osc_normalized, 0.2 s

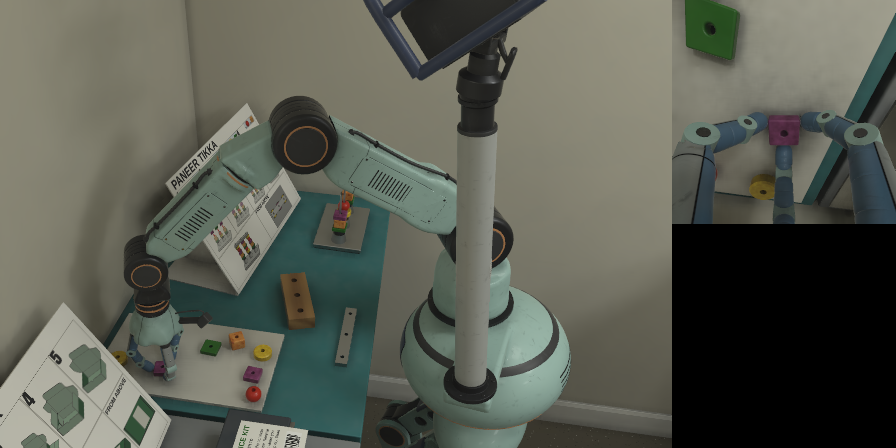R 460 323 25, 0 0 -100, 4 100 0, 35, tips 0 -27 146, 23 14 147, -20 11 147. Base. Camera -152 996 978, 30 -76 -58, -92 -39 4

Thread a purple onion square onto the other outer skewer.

[0.000, 0.000, 0.000, 0.000, 0.000, 0.000, 0.56, 0.000, 0.000, 0.000, 0.000, 0.000, 0.000, 0.016, -0.012, 0.004, 0.000, 0.000, 0.000]
